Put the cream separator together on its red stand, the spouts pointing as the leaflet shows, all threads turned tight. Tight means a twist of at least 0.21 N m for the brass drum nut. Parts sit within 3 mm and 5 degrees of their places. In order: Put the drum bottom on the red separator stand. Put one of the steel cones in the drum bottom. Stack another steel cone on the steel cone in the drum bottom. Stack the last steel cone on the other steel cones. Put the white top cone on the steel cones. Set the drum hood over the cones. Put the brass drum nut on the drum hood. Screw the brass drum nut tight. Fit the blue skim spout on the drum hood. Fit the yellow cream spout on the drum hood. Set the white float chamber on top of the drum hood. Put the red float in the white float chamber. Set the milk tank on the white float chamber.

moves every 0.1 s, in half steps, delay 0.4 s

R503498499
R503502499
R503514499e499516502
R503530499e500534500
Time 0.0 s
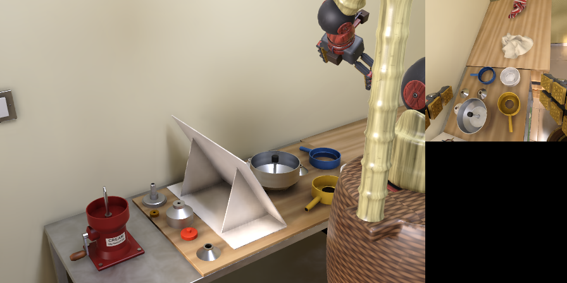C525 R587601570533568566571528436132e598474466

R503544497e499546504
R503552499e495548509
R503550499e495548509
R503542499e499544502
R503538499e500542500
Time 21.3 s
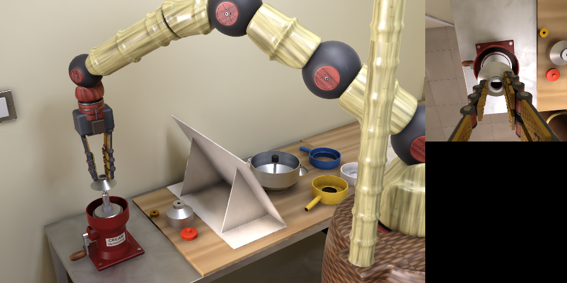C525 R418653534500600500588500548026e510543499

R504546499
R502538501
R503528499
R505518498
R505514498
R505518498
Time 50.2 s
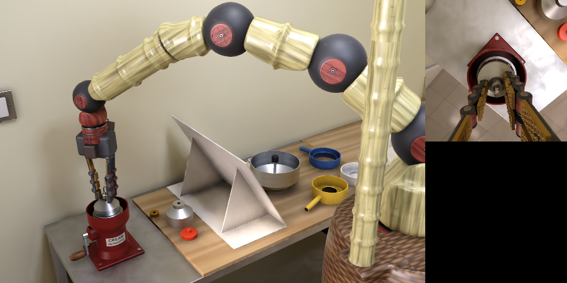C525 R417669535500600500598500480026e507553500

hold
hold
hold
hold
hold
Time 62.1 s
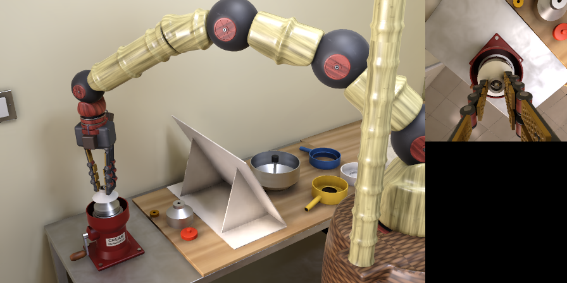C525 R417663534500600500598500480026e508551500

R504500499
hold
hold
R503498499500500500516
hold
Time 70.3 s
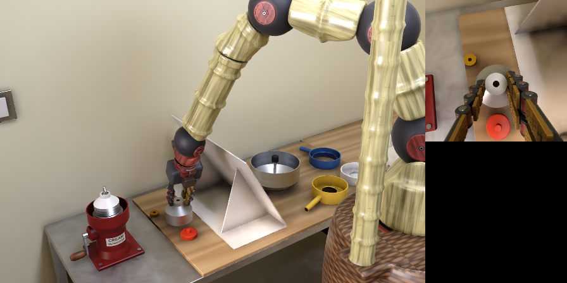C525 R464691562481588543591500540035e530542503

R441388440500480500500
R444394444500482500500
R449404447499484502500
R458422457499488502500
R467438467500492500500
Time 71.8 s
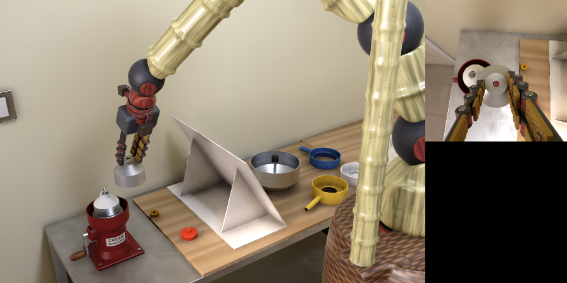C525 R437642535470588537578500563035e536514485

R441518492
R458534491
R479544494
R492546497
R503542499
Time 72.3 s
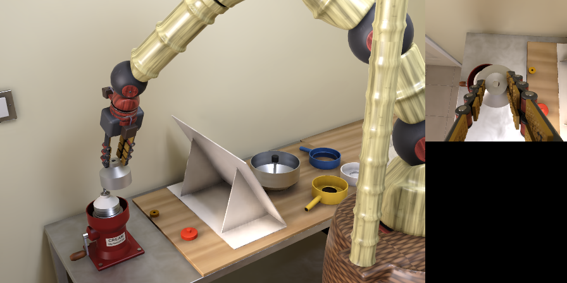C525 R426643534471588537578500563035e528519485

R504530499
R503514497
hold
hold
R504494499
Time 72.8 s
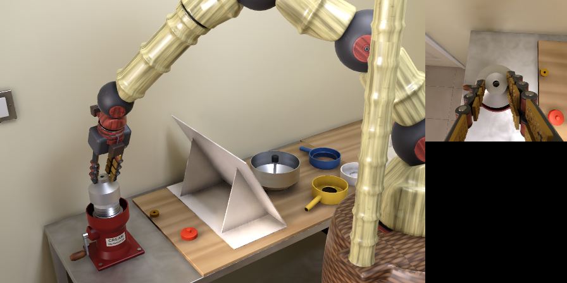C525 R419655533470588537578500563035e520528486

hold
hold
hold
R504494499
hold
hold
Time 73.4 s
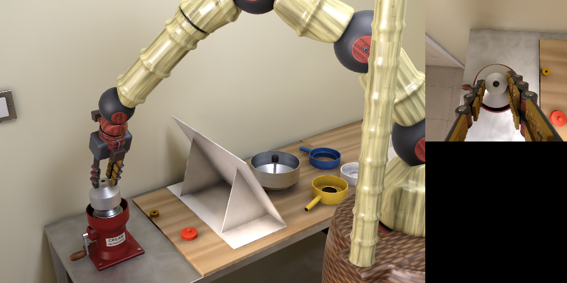C525 R419657533470588537578500563035e520529486

hold
R503502499
R503510499
R503514499
R503512499
R503514499
R504520499
R504520499
R503516499
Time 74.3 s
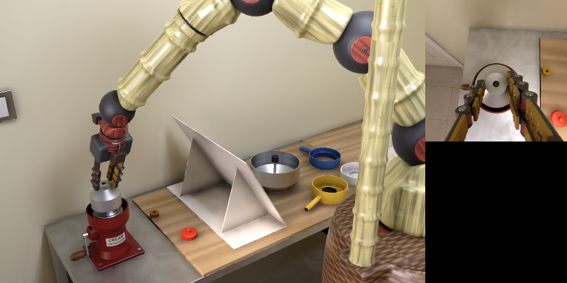C525 R419659533470588537578500563035e519531486

R503506499
hold
hold
R502498501500500500515
hold
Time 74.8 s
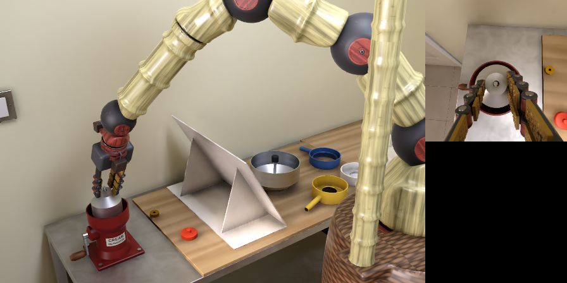C525 R419665533470588537578500563035e517534487

hold
hold
hold
hold
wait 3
R505494498
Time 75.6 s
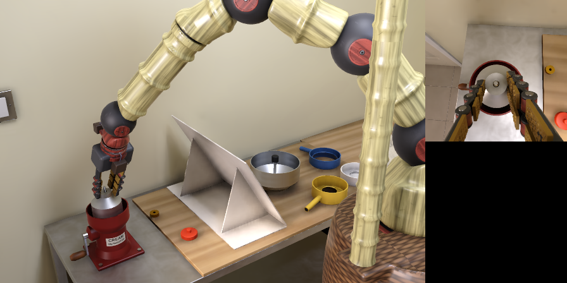C525 R419665533470588537578500563035e516534487

hold
hold
hold
hold
R503466499
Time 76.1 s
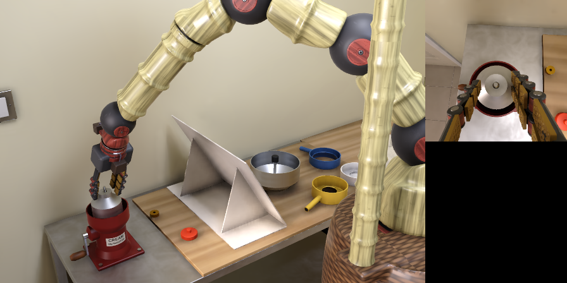C525 R419666533470588537578500563051e516534487

R504440501500500500497
R506436513498502499500
R514462531495504496500
R521490559490506492500
R528516576486508491500
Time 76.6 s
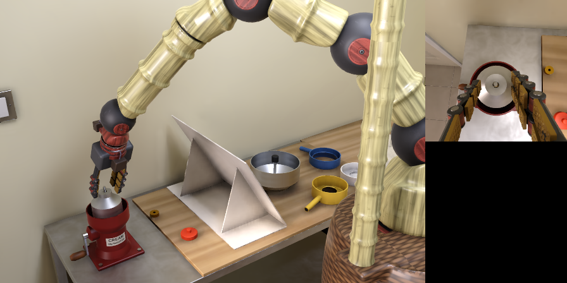C525 R419662533470588537578500563051e517533487

R542548579481510487500
R551570570479512486500
R552584561478514486500
R552590557476514485500
R550594556476514485500
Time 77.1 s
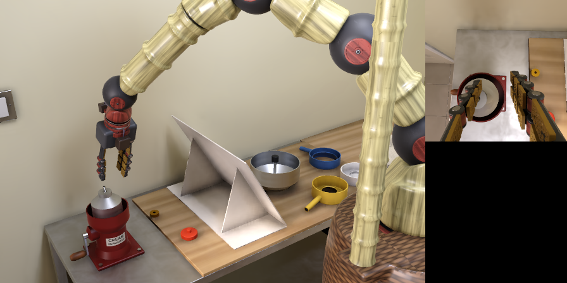C525 R423658546477592531581500559048e519531493

R547594557479514488500
R542586554482512491500
R539574546484510492500
R531556537489506494500
R524542528494504498500
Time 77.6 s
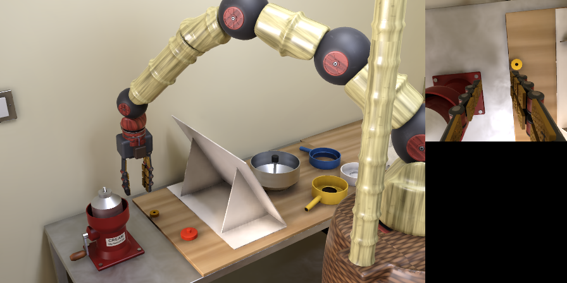C525 R436683563494599511588500548048e515547511

R514520516498502499500
hold
hold
R503496499
R503502499
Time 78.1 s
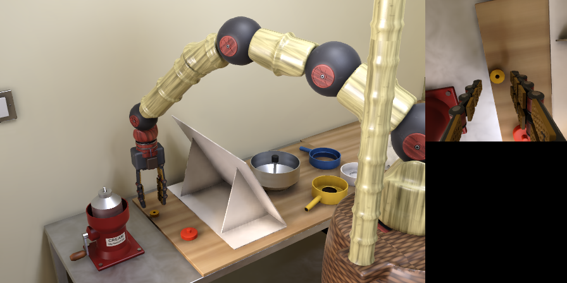C525 R444700573500600500591500542048e513565525

R502520501
R503540499
R503542499
R503530499
R503514499
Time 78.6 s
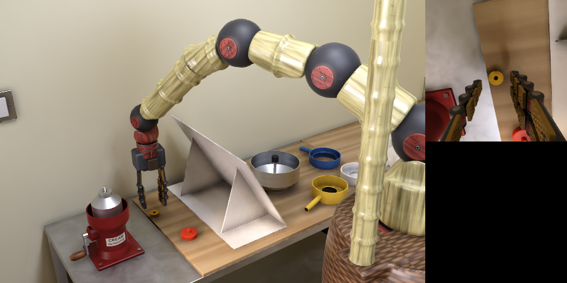C525 R443701574500600500591500542048e513567525

R505506498
R503500499
hold
R503496499500500500460
R503496499499500502460
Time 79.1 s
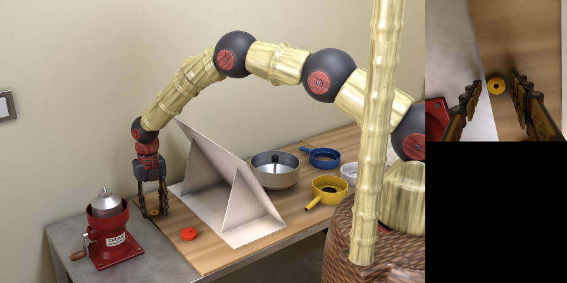C525 R443710574500600500591500542048e512573526

R503496499499500502460
hold
hold
R503496497500500500460
R503494497500500500465
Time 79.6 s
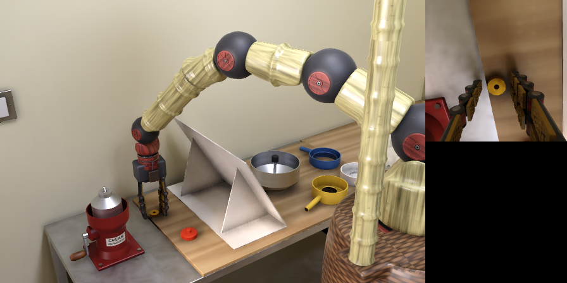C525 R443710574500600500591500542048e512574526

hold
hold
hold
hold
hold
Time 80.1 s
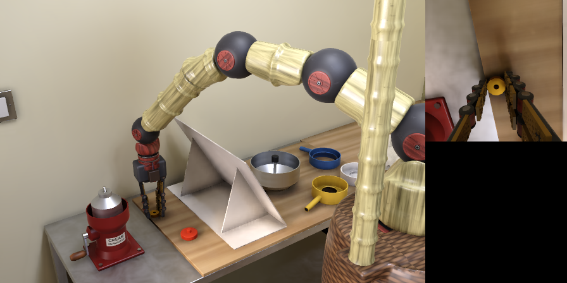C525 R443710573500600500591500542028e512574526

R501470496
R497442490
R482416472
R472408454501498498500
R461398443501496498500
R459392443
R458390440498496499500
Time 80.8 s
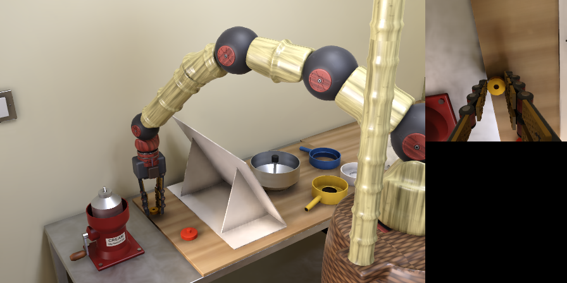C525 R443705573499600500591501542028e512569525

R458390440498496499500
R457392438500496500500
R455398435500496500500
R457416431500496500500
R462442429498496499500
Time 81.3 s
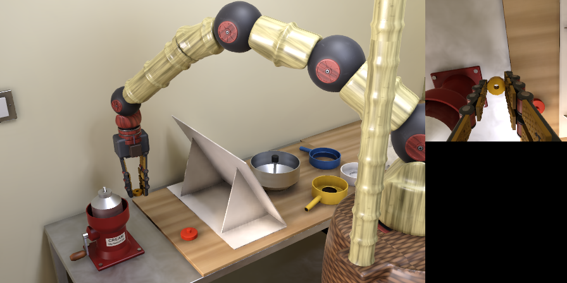C525 R433680559500600501590500544028e512554514

R466472435
R472490447
R487500470
R500498489
hold
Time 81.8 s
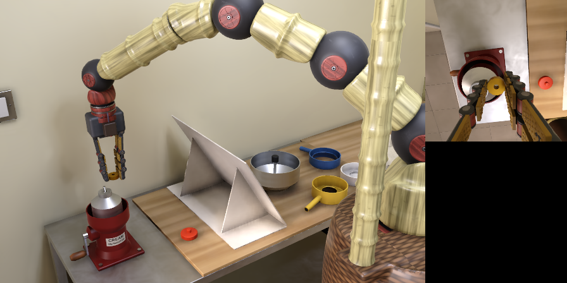C525 R422657542500600501588499547028e511545503

hold
R503502497
R503510497
R503514499
R503510499
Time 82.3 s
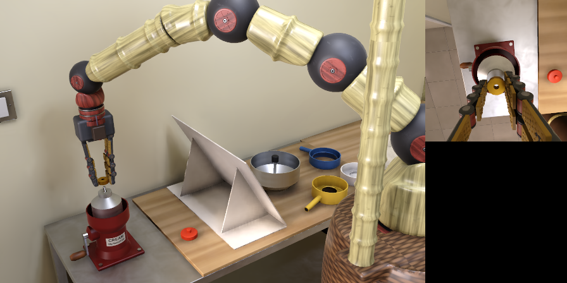C525 R417657535500600500588500548028e509546500

hold
R504498499
hold
hold
R503500499
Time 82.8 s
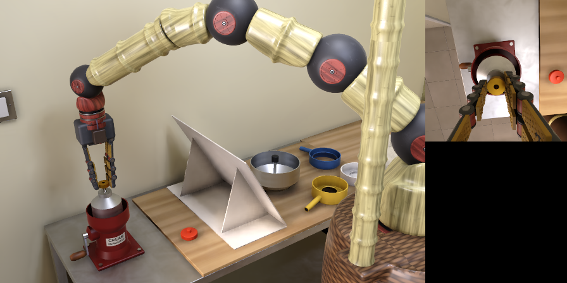C525 R417660534500600500588500548028e508547500

R503506499
R503508499
R503504499499508502500
R504498501501546503500
R504498501502586501500
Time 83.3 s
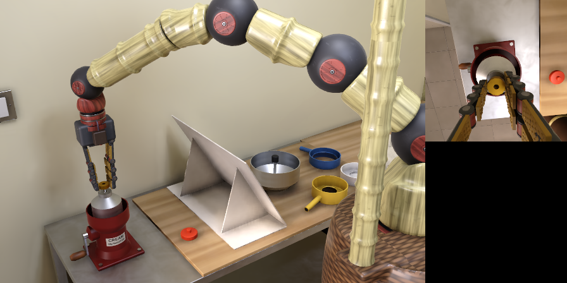C525 R417661535500600500588500548028e508547500

R504498501502608501500
R504498501500614500500
R504498501500616500500
R506498502502616501500
R506498502502614501500
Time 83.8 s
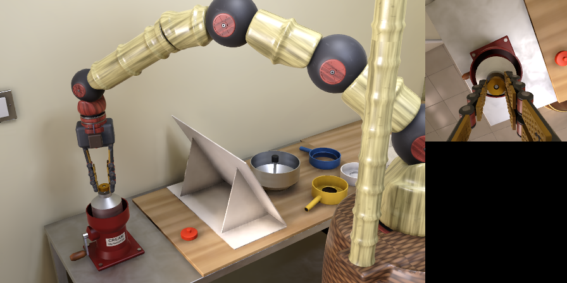C525 R418662534500600500600500509028e508548500

R506498502500614500500
R506498500500616500500
R506498500502616501500
R506498500502614501500
R506498500500614500500
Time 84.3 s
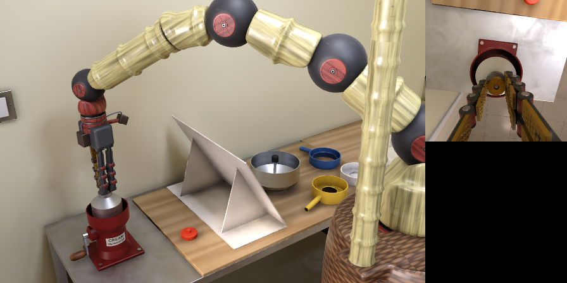C525 R418662535500600500559500419028e508548500

R506498500500614500500
R506498500500616500500
R504498499500616500500
R504498499500614500500
R504498499500614500500
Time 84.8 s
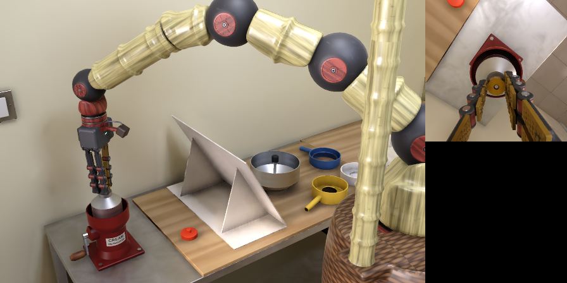C525 R418662534500600500460499408028e508548500

R504498499500616500500
R504498499500616500500
R504498499500614500500
R504498499500614500500
R504498499500614500500
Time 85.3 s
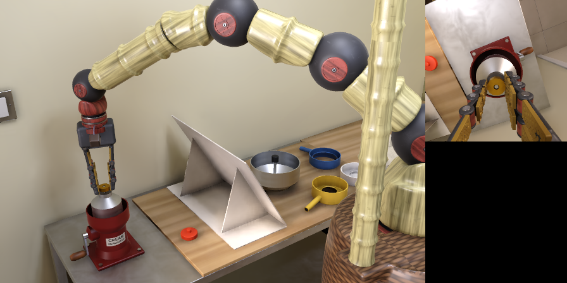C525 R418662534499600500401499487028e508548500

R503498499500616500500
R503498499500614500510
R503498499500614500500
R503498499500606500500
R503498499500568500500
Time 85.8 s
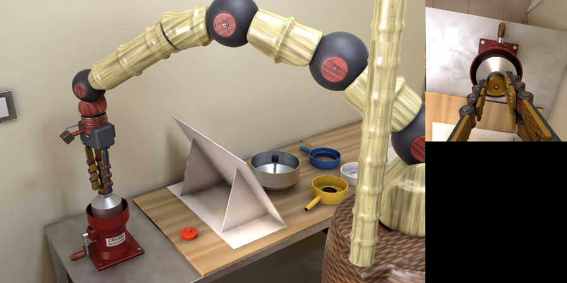C525 R418662534499600500438500579028e508548500

R503496499500526500500
hold
hold
R504494499
hold
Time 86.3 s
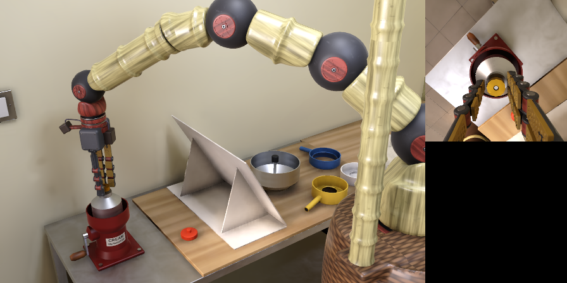C525 R417663534500600500515500599038e508549500

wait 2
R503496497500454500500
R505496498500408500500
R504496499500386500500
R504494499500386500500
R504496499500386500500
R504496499500384500500
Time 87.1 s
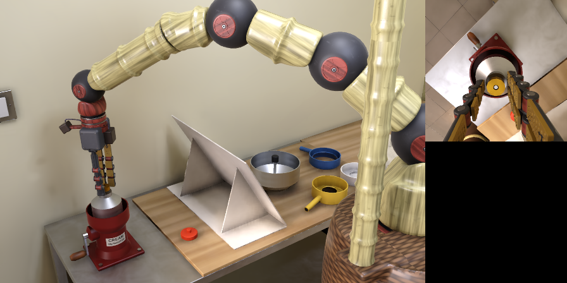C525 R418662534500600500504500600038e508549500

R504496499500384500500
R504494499500384500500
R504496499500386500500
R503496499500386500500
R503496499500384500500
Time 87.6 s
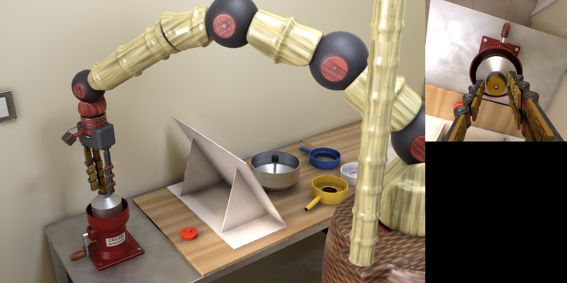C525 R418662534500600500416500554038e508549500

R503496499500384500500
R504496499500386500500
R504496499500386500500
R503496499500384500500
R503496499500384500500
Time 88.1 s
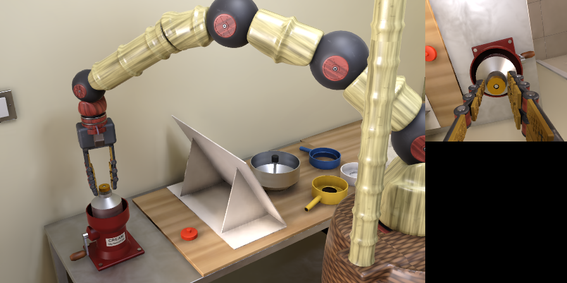C525 R418662535500600500411500454038e509548500

R503494499500386500500
R505494498500386500500
R505496498500384500500
R503496499500384500500
R503496499500384500500
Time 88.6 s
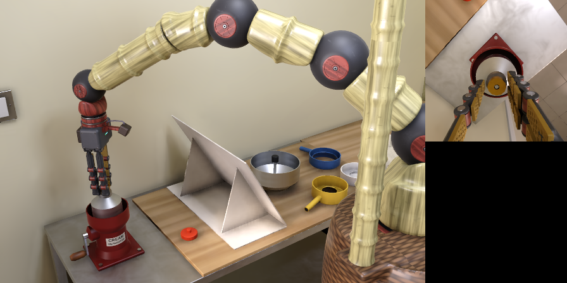C525 R418662535499600500495500400038e509549500

R503496499500386500500
R505496498500386500500
R503496499500384500500
R503496499499384502500
R503496499499386502479
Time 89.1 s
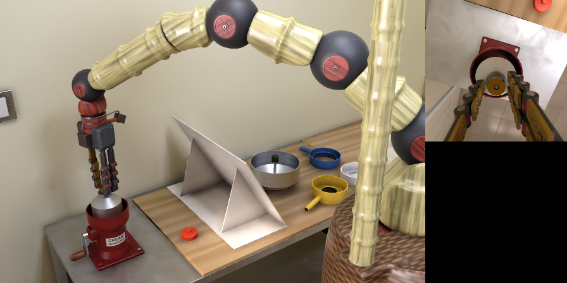C525 R418662535500600500584500446038e508549500

R504494499500386500500
R505496498502392501500
R503496497500430500500
Re486506503
Re487506506
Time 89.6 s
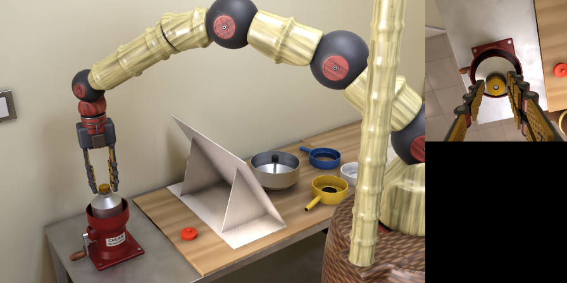C525 R418662535500600500589500545038e508549500

hold
hold
hold
R504496501501546503500
R504496501501592503500
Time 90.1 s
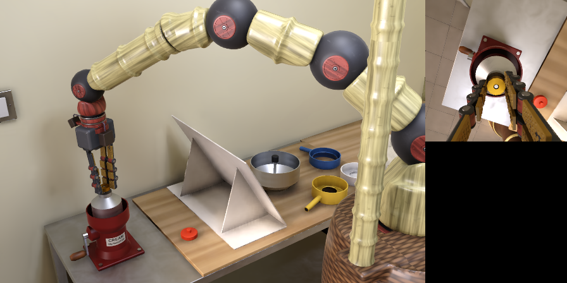C525 R418662534500600500555500583028e508549500

R504496501500614500500
R504496501500616500500
R504496501500616500500
R504496501500618500500
R504496499502618501500
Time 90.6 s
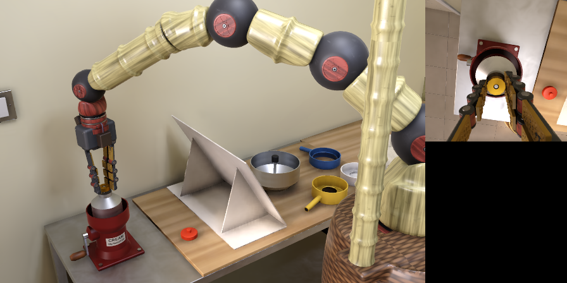C525 R418662534500600500578500562028e508548500

R504496499502616501500
R504496499500616500500
R506496500500616500500
R506496500500616500500
R506496500500616500500
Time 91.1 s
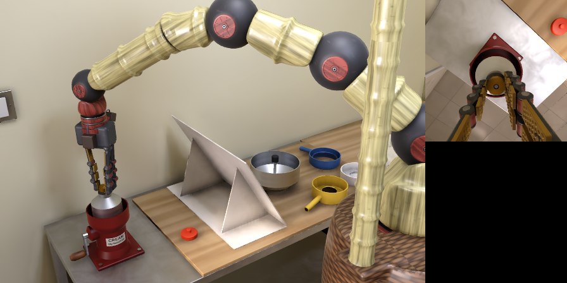C525 R418662534500600500593500463028e508549500

R504496499500616500500
R504496499500616500500
R504496499500618500500
R504496499500616500500
R504496499500616500500
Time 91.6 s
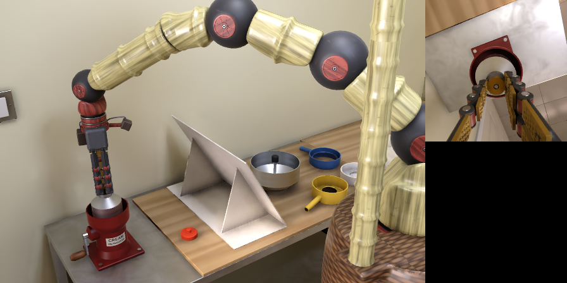C525 R418662534500600500515500401028e509549500

R504496499500616500500
R504496499500616500500
R504496499500614500500
R504496499500614500500
R504496499500616500500
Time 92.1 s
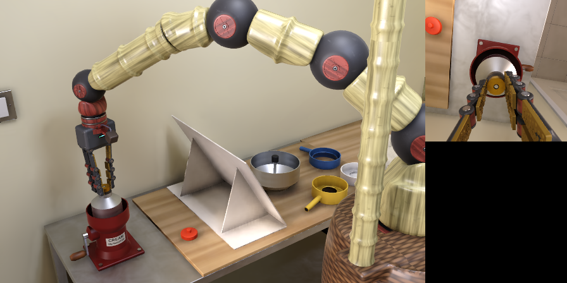C525 R418662534500600500422499438028e509549500

R504496499500616500500
R504496499500616500500
R504496499500616500500
R504496499500614500510
R504496499500614500500
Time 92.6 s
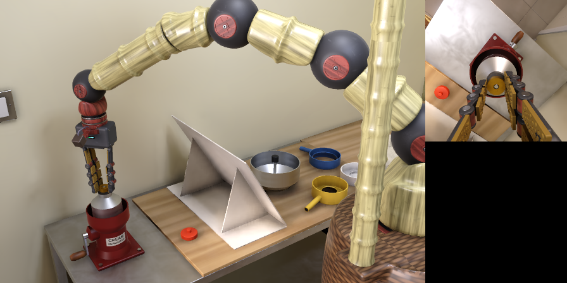C525 R418662534499600500407500537028e509549500

R504496499500608500500
R504496501500570500500
hold
R503494497500504500500
Re483510505
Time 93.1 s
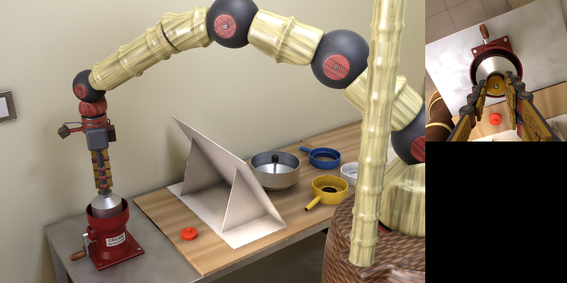C525 R418662534499600500485500599028e509549500

Re483510505
hold
hold
hold
R503496499
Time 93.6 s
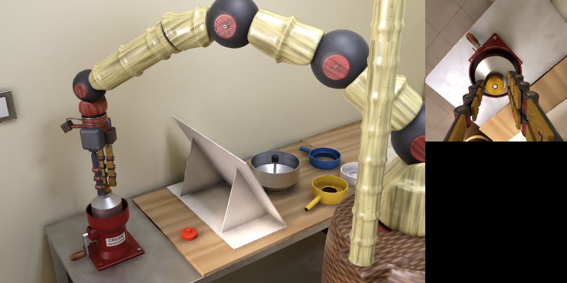C525 R418662535499600500516500599038e509549500

hold
hold
hold
R503496497
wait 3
R504496499500454500500
R504496499500406500500
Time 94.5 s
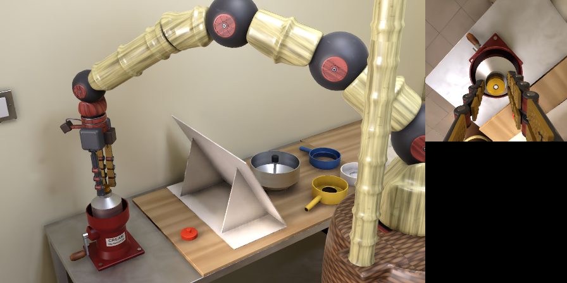C525 R418663534500600500516500599038e508548500

R503496499500386500500
R503494499500386500500
R503496499500386500500
R504496499500384500500
R504496499500384500500
R504494499500384500500
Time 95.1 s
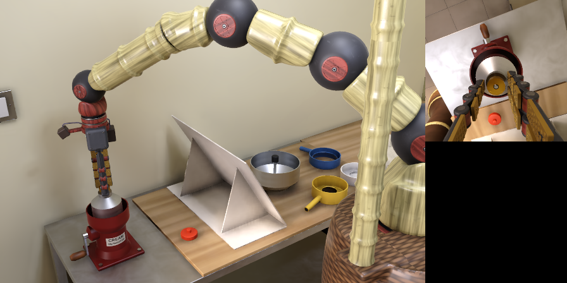C525 R418663534500600500464500593038e508549500

R503496499500386500500
R503496497500386500500
R503496497500384500500
R503496499500384500500
R504496499500384500500
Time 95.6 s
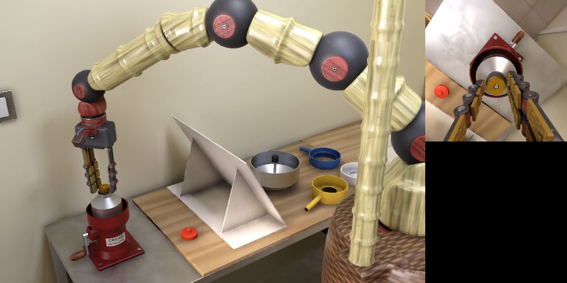C525 R418662534500600500401500515038e508549500

R504496499500386500500
R504494499500386500500
R503496499500384500500
R503496499500384500500
R503496499500386500500
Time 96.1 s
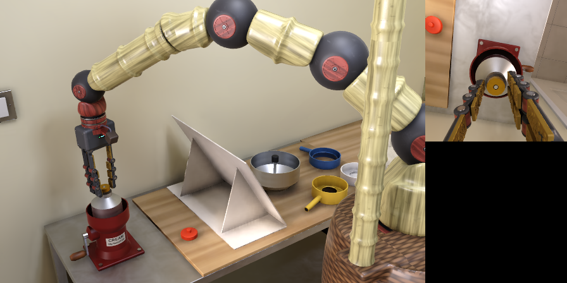C525 R418663534500600500438500422038e508549500

R504496499500386500500
R504496499500384500500
R503496497500384500500
R503496497500384500500
R503496499500384500500
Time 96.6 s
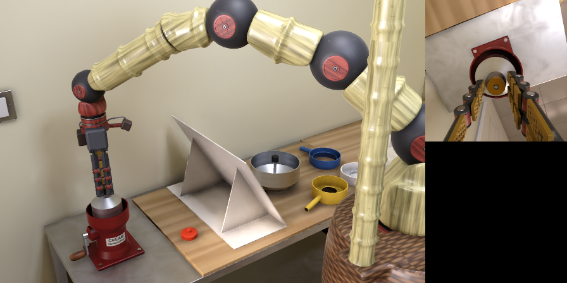C525 R418662534500600500536500407038e508549500

R504496499500386500500
R504496499500386500500
R504496499500384500479
R503494499500384500500
R503496497500392500500
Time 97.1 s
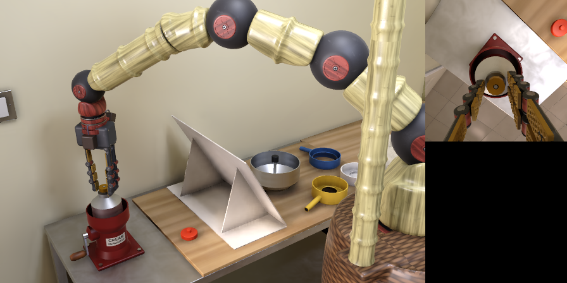C525 R418662534500600500599500485038e508549500

R503496497499432502500
R504496499499474502500
Re485510507
Re483510507
Re484512503
